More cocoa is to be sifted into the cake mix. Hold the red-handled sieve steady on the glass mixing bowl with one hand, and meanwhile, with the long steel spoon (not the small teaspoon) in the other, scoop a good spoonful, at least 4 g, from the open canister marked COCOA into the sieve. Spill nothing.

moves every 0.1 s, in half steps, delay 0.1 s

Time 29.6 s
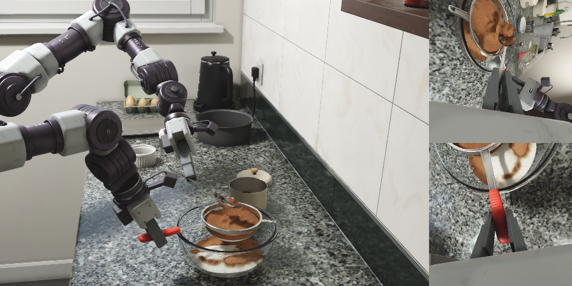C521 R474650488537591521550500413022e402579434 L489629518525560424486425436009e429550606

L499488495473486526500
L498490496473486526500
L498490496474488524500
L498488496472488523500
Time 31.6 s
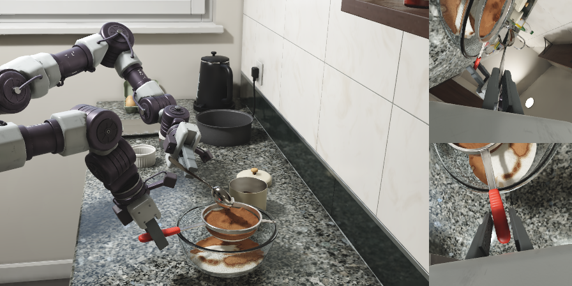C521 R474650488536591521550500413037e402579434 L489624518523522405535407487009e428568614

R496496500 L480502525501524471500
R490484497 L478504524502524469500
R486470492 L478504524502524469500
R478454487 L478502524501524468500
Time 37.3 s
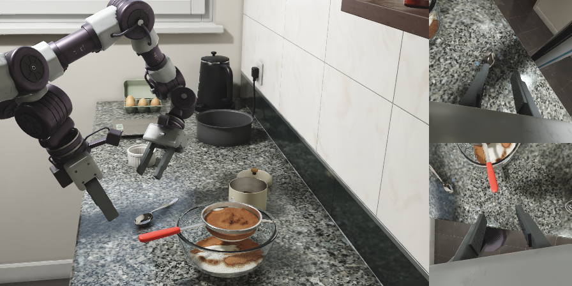C521 R451622472537591521549500413059e386553411 L457644558464566435413500549044e445544584

L494496499500500500500
hold
hold
hold
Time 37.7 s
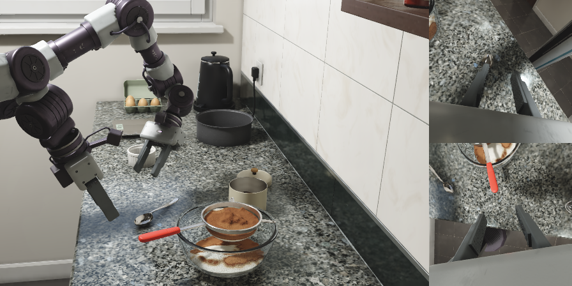C521 R452622472537591521549500413059e386553411 L455643558464566435413500549044e445543583

hold
hold
hold
hold
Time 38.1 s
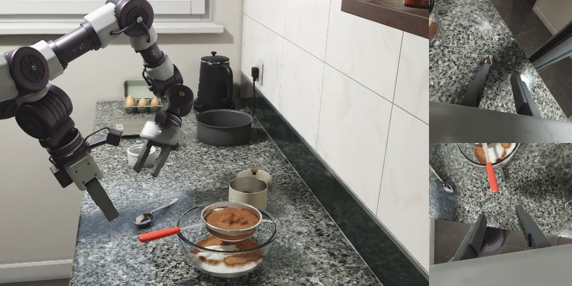C521 R451622472537591521549500413059e386553411 L455643558464566435413500549044e445543583

hold
hold
hold
hold
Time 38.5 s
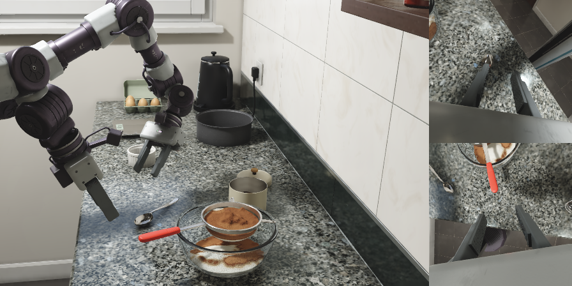C521 R451622472537591521549500413059e386553411 L455643558463566435413500549044e445543583

done
